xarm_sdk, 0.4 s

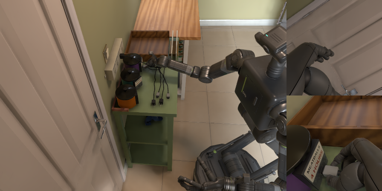R 492 -673 891, 67 -22 -71, -36 -93 -5, 7, tips 14 32 124, 15 62 125, 6 45 63, -10 43 56, -22 42 51. L 475 300 1141, 55 -82 16, -83 -56 -2, 96, tips 15 12 123, 21 -106 124, 4 -106 125, -13 -107 122, -28 -104 102. Base. Camera 675 698 2056, -7 -68 -73, -98 18 -7
right.set_servo_cartesian([492.3, -673.0, 890.6, -175.6, -45.0, -24.0])
right.set_gripper_position(62)
right.move_thumb(13.6, 31.6, 123.7)
right.move_index(15.4, 62.5, 124.9)
right.move_middle(6.3, 44.8, 62.8)
right.move_ring(-9.9, 42.9, 56.2)
right.move_little(-22.2, 42.1, 51.3)
left.set_servo_cartesian([475.4, 300.0, 1141.3, -7.8, -80.6, 132.0])
left.set_gripper_position(850)
left.move_thumb(15.0, 12.0, 123.1)
left.move_index(21.1, -105.6, 124.2)
left.move_middle(4.0, -106.2, 125.3)
left.move_ring(-12.6, -106.9, 121.5)
left.move_little(-28.1, -104.4, 102.2)
base.move(0.0, 0.0, 0.0)

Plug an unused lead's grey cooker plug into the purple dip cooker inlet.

right.set_servo_cartesian([505.6, -677.1, 890.9, -175.1, -44.9, -24.7])
right.set_gripper_position(0)
right.move_thumb(17.0, 53.2, 116.0)
right.move_index(18.7, 41.8, 117.0)
right.move_ring(-10.0, 43.1, 56.0)
right.move_little(-21.3, 41.6, 50.7)
left.set_servo_cartesian([474.6, 300.2, 1141.6, -8.0, -80.6, 132.2])
base.move(-0.1, 0.0, 0.0)
